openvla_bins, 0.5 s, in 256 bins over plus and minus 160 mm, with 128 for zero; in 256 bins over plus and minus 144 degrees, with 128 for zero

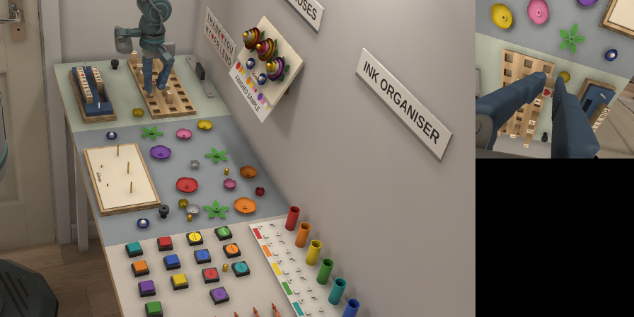R -248 -204 1711, -13 77 62, -93 13 -35, 17. Base. Camera 1886, 13 -77 -62

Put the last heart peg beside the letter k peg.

46 107 138 128 127 128 0 128 128 128
